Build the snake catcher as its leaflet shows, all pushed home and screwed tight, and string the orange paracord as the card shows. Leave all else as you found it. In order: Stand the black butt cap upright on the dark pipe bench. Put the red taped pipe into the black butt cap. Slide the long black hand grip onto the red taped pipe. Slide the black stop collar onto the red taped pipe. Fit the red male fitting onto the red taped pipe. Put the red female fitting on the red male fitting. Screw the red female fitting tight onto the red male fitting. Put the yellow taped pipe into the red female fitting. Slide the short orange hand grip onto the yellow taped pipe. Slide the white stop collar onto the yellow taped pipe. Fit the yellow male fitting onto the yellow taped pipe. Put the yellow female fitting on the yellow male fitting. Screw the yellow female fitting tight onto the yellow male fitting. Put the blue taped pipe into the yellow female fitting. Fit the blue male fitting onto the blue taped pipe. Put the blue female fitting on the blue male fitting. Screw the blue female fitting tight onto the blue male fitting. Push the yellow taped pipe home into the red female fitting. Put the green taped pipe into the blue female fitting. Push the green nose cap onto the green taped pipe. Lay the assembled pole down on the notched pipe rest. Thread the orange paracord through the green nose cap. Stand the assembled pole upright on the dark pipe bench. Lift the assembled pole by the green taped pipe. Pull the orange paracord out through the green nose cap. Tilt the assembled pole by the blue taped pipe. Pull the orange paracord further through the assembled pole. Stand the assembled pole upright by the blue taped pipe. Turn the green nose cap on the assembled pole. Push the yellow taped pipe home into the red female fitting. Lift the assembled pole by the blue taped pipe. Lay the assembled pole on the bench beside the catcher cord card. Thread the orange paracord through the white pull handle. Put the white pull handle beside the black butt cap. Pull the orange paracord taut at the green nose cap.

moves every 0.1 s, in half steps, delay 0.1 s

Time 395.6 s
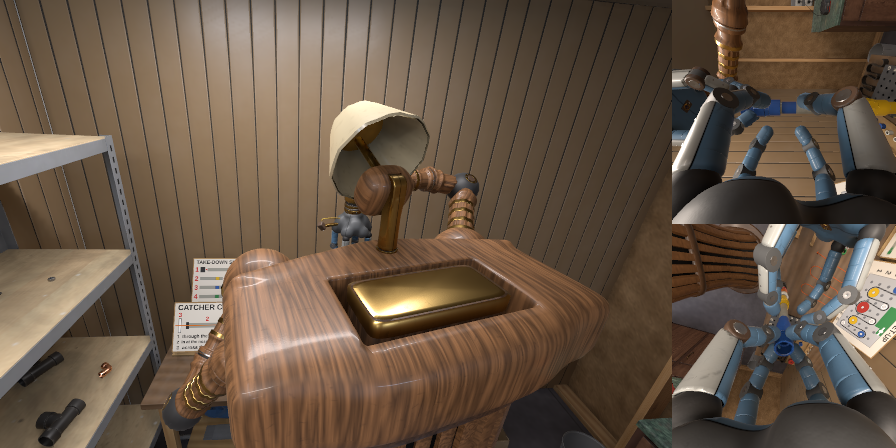C523 R519633488500600500534500594022t500480677i518500678m498521678r480498679e617573519 L509649487600500507505571429058t500539679i539500679m500461679r461500679e406708402

Rt500518489i478496486m504473483r530506480
Rt500519489i478495486m507471482r532508479
Rt500519488i477494485m507470481r533509478
Rt500520488i476493484m507469480r533510477
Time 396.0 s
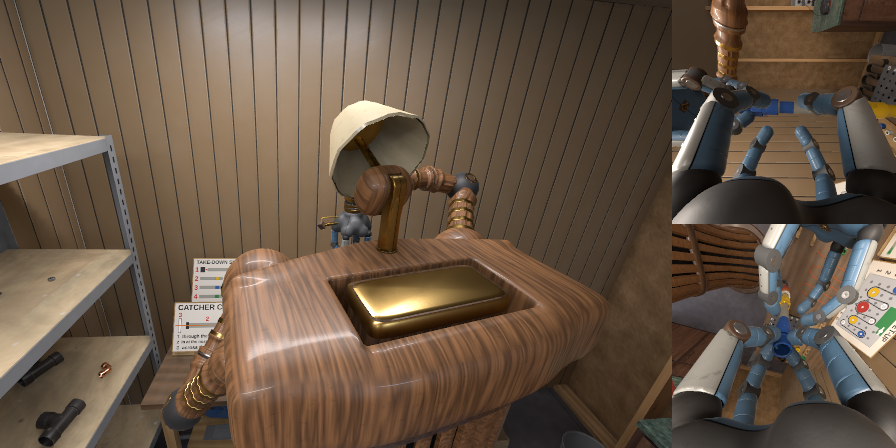C523 R519632488500600500534500594021t500480677i515504677m492521678r480493679e617572519 L509649487600500507505571429058t500539679i539500679m500461679r461500679e406708402

Ri475493483m507468479r534510477
Rt499521487i473493482m506468478r535510476
hold
Rt499521487i471495481r534510476
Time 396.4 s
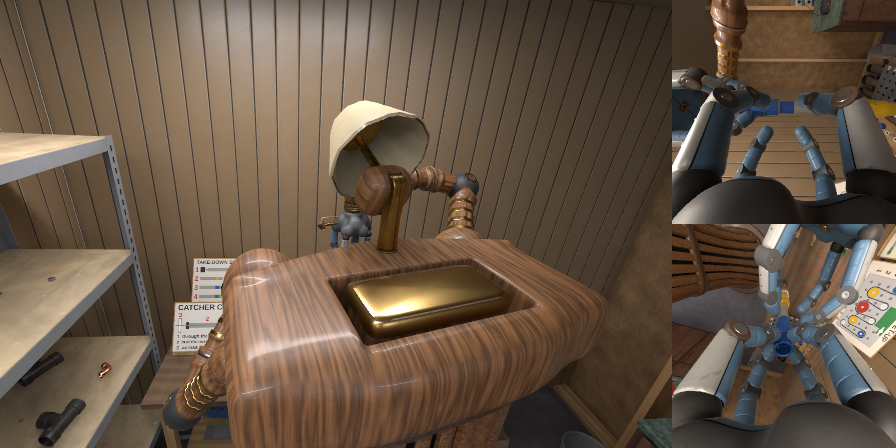C523 R519632488500600500534500594021t500480677i518501678m497521678r480496679e617572519 L509649487600500507505571429058t500539679i539500679m500461679r461500679e406708402

Rt499516491i477496486m501474484r527510482
Rt499515491r527510483
Rt499515491
Rt499516491i476499486r526507483
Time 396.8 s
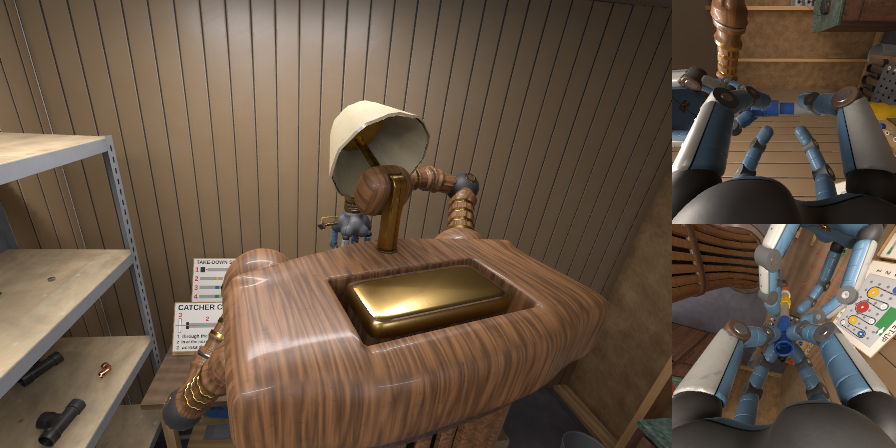C523 R519632488500600500534500594022t500480677i519498679m500521678r480499679e617572519 L509649487600500507505571429058t500539679i539500679m500461679r461500679e406708402

hold
Rt499515491i476502486m495474484r526504483
hold
hold
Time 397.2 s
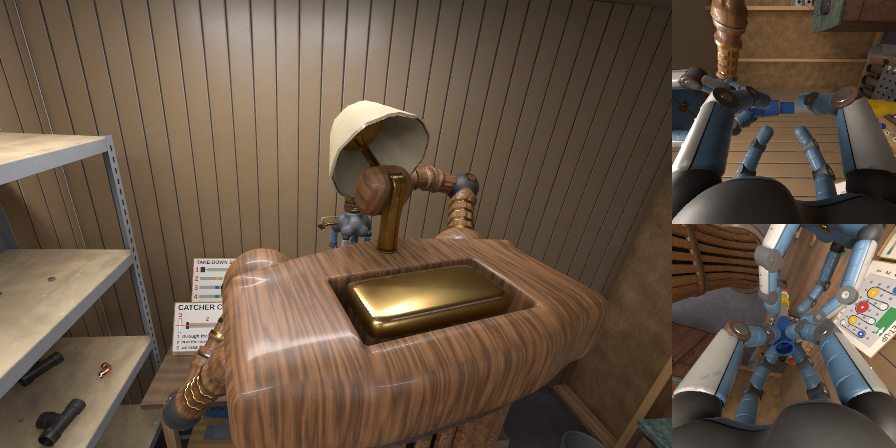C523 R519632488500600500534500594022t500480677i520497679m503521678r480502678e617572519 L509649487600500507505571429058t500539679i539500679m500461679r461500679e406708402

Rt499515491i476503485m495473483r527503483
hold
Ri476504486m494473483r527502483 L497504497
R501494497 L488512497
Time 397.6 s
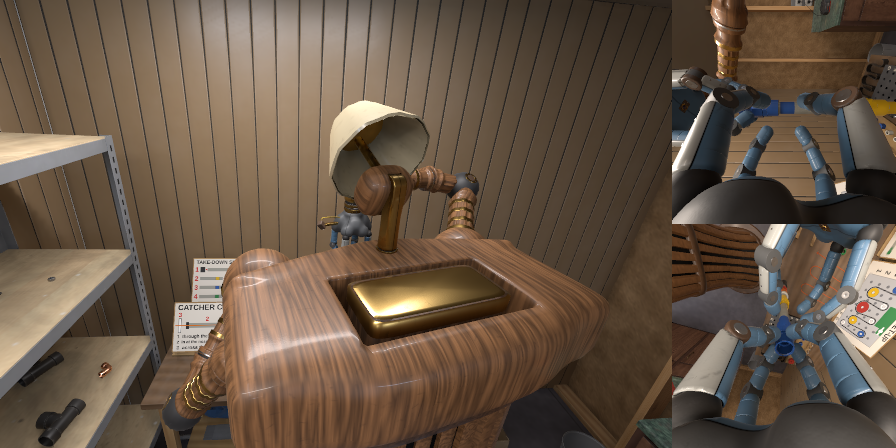C523 R519632488500600500534500594022t500480677i520497679m503522678r480501679e617572519 L509649487600500507505571429058t500539679i539500679m500461679r461500679e406708402

L481528496e505508478
R501494497t500515492i475505486 L478548495e514516467
R501492497m494472483 L482564495e528524464
R501490497i476505486r528502483 L492574497e535526467
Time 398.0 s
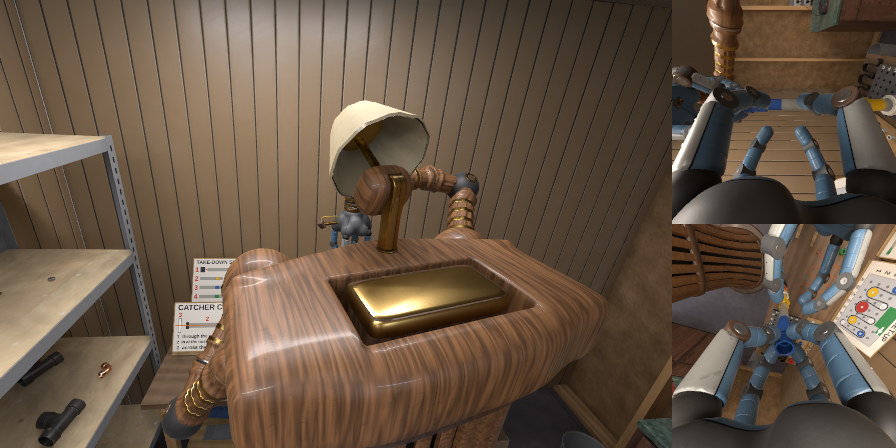C523 R519632488500600500534500594022t500480677i520498679m502522679r479501679e617572519 L505656487600499507506571430058t500539679i539500679m500461679r461500679e409711396

R503492497m494472482r529502482 L501578497e536522468
R503490497t500515490i474504484m494470480r530502480 L503580497e531520471
R501490497t500518489i471504481m495467477r534503477 L501582497e525516473
R499490498t500520487i467503478m495464474r537503474 L501582497
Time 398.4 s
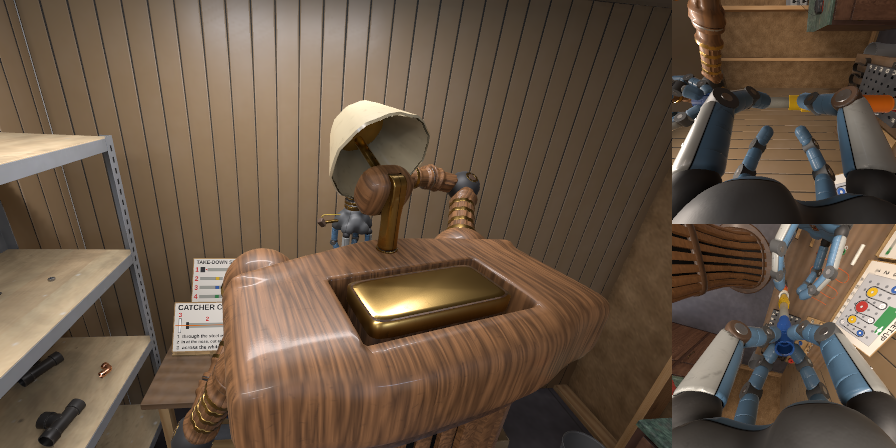C523 R519630488500600500534500594022t500480677i520500679m500522679r479500679e617572519 L504673486600498507506571430058t500539679i539500679m500461679r461500679e419717387

R499490498t500521487i466502477m496462473r538504473 L499580498
R501490497m497462473r537505474 L501580497
R501492497m498463473r537506474 L501580497
R500492496 L501580497
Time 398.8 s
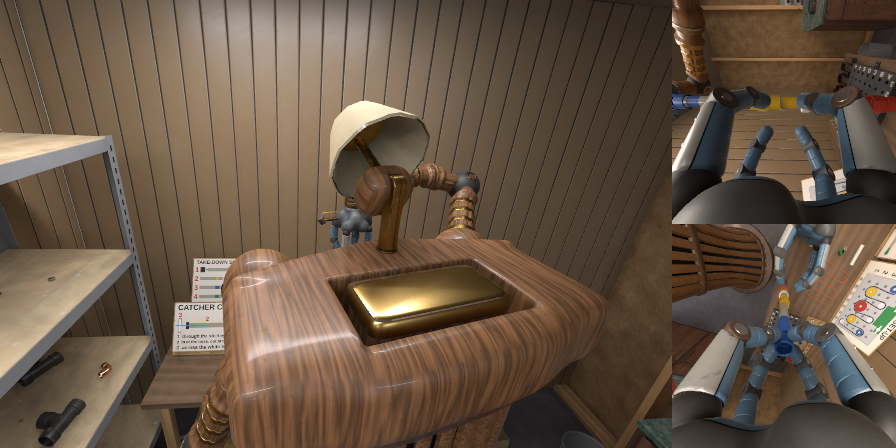C523 R519628488500600500534500594022t500481677i519501678m498522679r479498679e617571518 L504691487600498507506571430058t500539679i539500679m500461679r461500679e425720381

R500492496 L505578498
R501494497i467500478m499463474r537507474 L512574497
R501496497 L516562497
R501496497 L517542499
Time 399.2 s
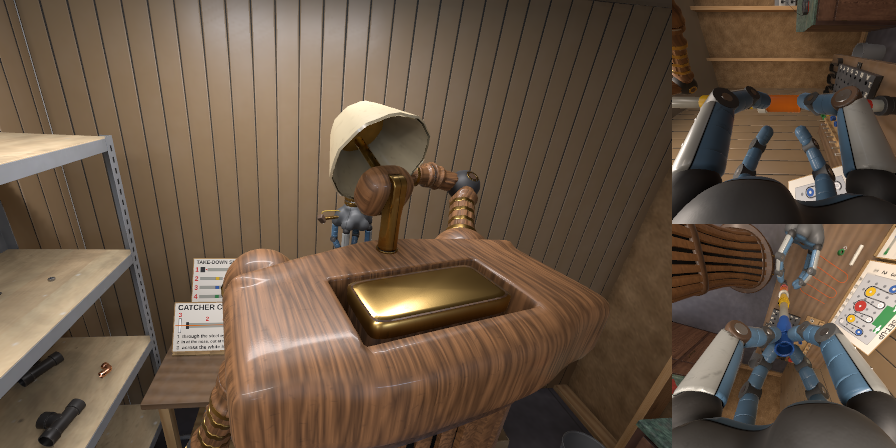C523 R519627488500600500534500594022t500481677i519501678m499522679r479498679e617570518 L505709487600499507506571430058t500539679i539500679m500461679r461500679e427721378

L513524499
Rt499520488r537508474 L507510497
hold
hold
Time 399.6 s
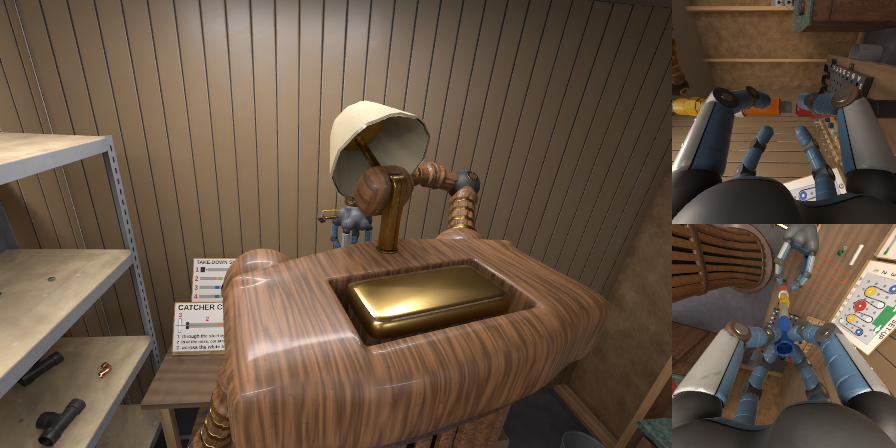C523 R519627488500600500534500594022t500481677i520501679m499522679r479499679e617570518 L508716487600499507505571429058t500539679i539500679m500461679r461500679e429722378

L499498498
hold
hold
hold
R500498496
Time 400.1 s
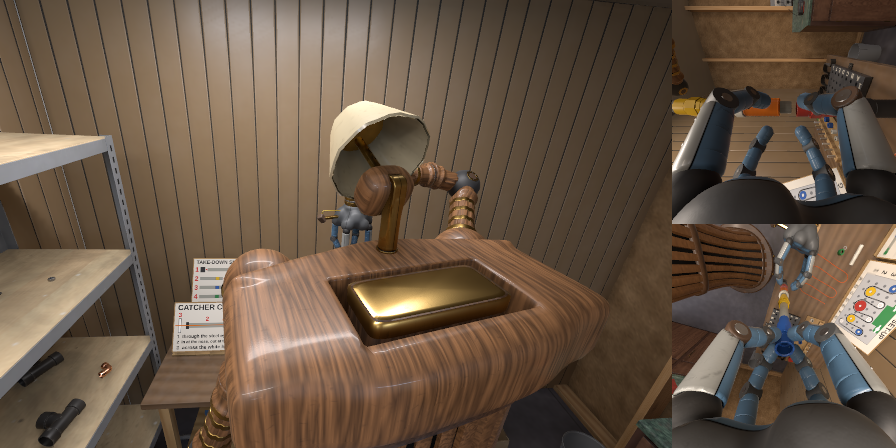C523 R519627488500600500534500594022t500481677i520501679m499522679r479499679e617570518 L507716487600500507505571429058t500539679i539500679m500461679r461500679e428722378

R498500495t499519488i467500478m498463473r537508473
R496500495
R494500496501500497500
R493500494
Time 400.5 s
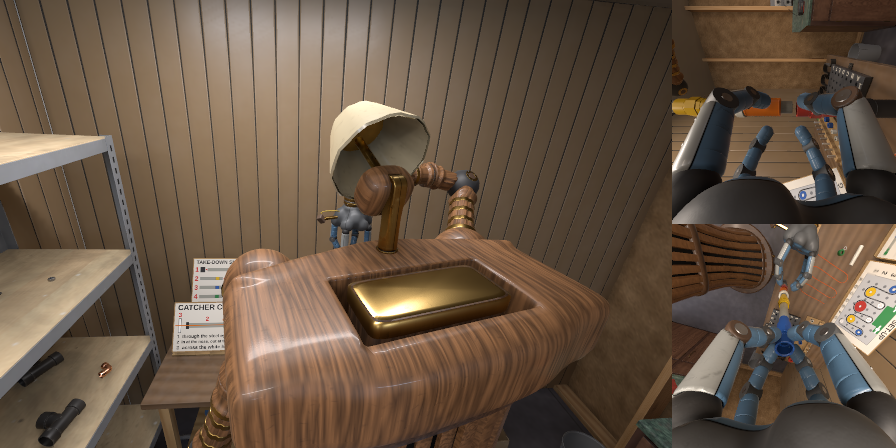C523 R518627488500600500534500594022t500481677i520500679m500522679r479500679e616570518 L507715487600500507505571429058t500539679i539500679m500461679r461500679e428722378

R492500492501500497500
R493500494
R496500495
R498500495502500499500
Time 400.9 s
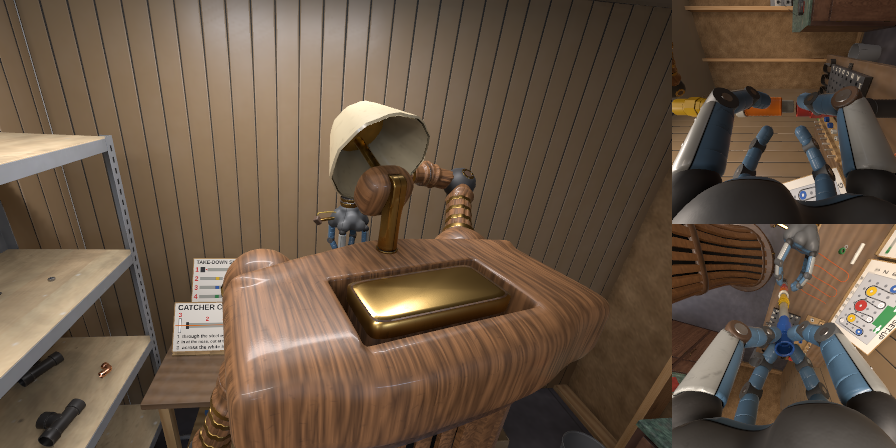C523 R516628487502600501534499594022t500481677i520500679m500522679r479500679e613569519 L507715487600500507505571429058t500539679i539500679m500461679r461500679e428722378

R498500495t499519488m498462473r538509473
hold
hold
hold
